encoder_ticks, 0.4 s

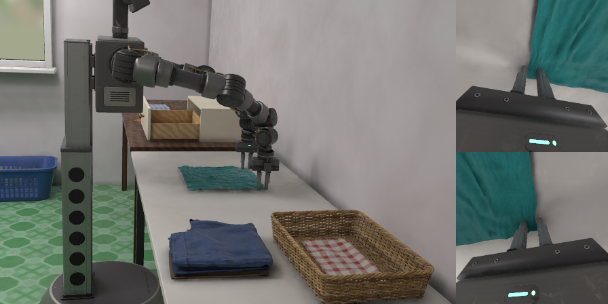R joints 82 11 -124 54 -57 13 -130, 621 -213 13, -1 0 -100, 100 -1 -1, 21. L joints 80 -9 -132 35 -56 26 -124, 630 83 13, -1 0 -100, -100 1 1, 21. Torso joints 758. Base. Camera -23 -2166 666, 24 94 -24, 97 -23 6
2983,2176,643,2666,1400,2201,564,21,2956,1943,541,2448,1412,2343,632,21,758,0,0,2048

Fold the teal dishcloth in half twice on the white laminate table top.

2984,2185,648,2689,1400,2187,574,11,2961,1958,561,2486,1409,2314,642,11,758,0,0,2048
